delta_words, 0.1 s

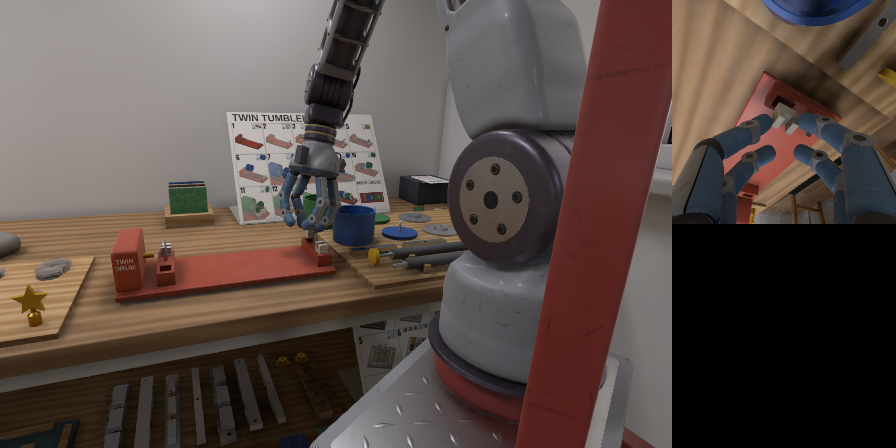R -53 212 727, -15 96 -23, 82 -1 -57, 25, tips 18 -19 146, 18 22 147, -18 18 145, -18 -17 145. Base. Camera 290, 1 28 96, 100 -3 0

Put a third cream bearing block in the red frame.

R right 0 tipaway 0 close 15t500504499i500495498m500501500r500500500 B500500500
